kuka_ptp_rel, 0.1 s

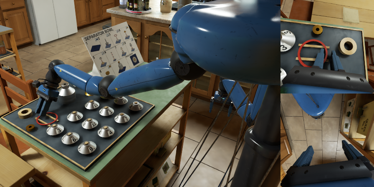R joints 17 -9 115 0 -107 31, 361 -302 759, -2 1 -100, 75 66 -1, 94. L joints 30 52 44 -34 -92 -98, 574 642 914, -23 51 -83, 91 42 0, 24. Torso joints 630. Base. Camera -429 647 1579, 75 -40 -53, -45 -89 2

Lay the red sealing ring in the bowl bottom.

L: PTP_REL {A1 0.01, A2 0.16, A3 -0.40, A4 -0.01, A5 0.17, A6 0.12}
